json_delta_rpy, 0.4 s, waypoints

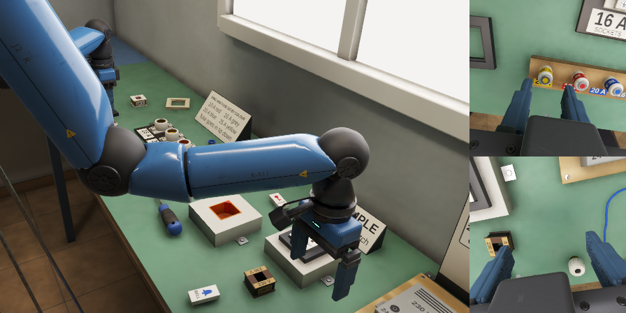R 487 -450 122, 0 0 -100, 0 -100 0, 94. L 410 433 93, 0 -1 -100, 0 -100 1, 39. Base. Camera 73 -800 635, 48 72 -50, 84 -53 4

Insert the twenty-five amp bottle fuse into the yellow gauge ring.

{"right": {"position": {"x": 0.4, "y": -0.2, "z": -0.4}}, "left": {"position": {"x": 0.3, "y": 2.5, "z": -46.5}, "rotation": {"roll": 0.2, "pitch": 0.2, "yaw": 0.0}}, "base": {"forward": 0.1, "left": 0.0, "turn_left": 0.0}}
